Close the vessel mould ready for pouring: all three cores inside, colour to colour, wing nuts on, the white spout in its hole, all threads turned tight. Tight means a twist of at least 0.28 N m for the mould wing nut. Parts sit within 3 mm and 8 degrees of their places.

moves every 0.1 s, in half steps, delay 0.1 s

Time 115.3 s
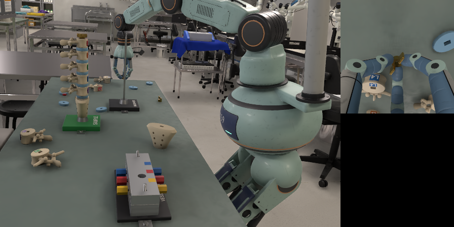C518 R451583643500600500489500401011t500485646i512507646m490506646e508494584

R528424439500490500500
R541456419500488500500
R546480407499486498500
R550494402499486498500
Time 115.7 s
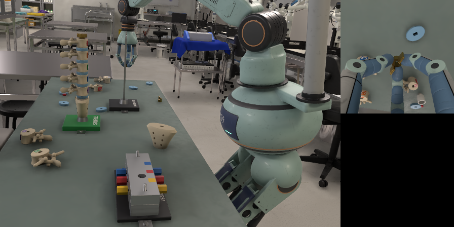C518 R458567628499600501497501400011t500485646i512507646m490506646e513464570

R550498399499486498500
R550500402499486498500
R550500402499484498500
R548500403499484498500t500507497i494494496
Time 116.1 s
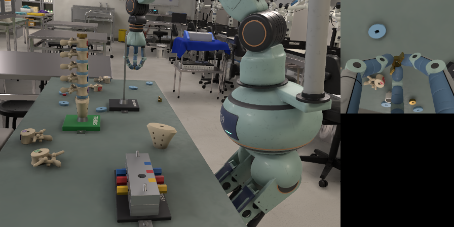C518 R468567609499600501506501400011t500485646i512507646m490506646e517452560

R547500402499486498500
R547500402499486498500
R546500400500486500500
R543500400500486500500
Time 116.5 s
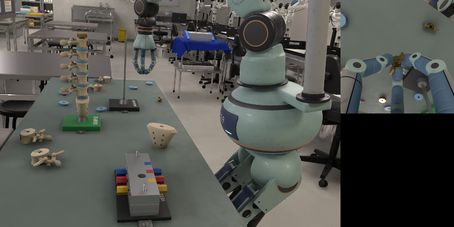C518 R479567587500600501518501402011t500485647i512507646m490506646e524441547

R540500397499484498500
R530500397497484500500
R520500393497486500500
R510500390499486498500
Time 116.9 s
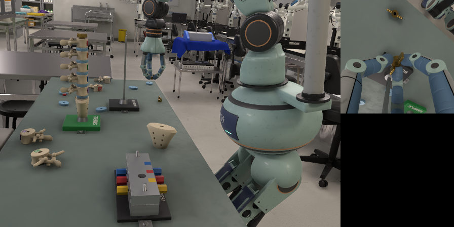C518 R488567565499600501529502404011t500485647i512507646m490506646e530434536

R504500389500484500500
R500498388500484500500i494494497m506494497
R498498392497486500500
R499500389497486500500
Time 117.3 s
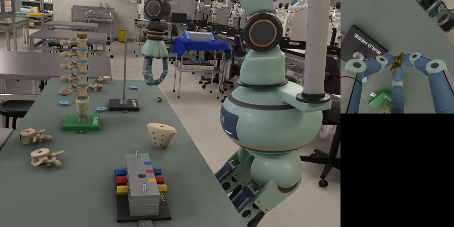C518 R490567540499600502540502408011t500485647i512507646m490506646e534431525

R497502390497486500500
R496500388498486501500
R495500387500484500500
R495500387499484498500
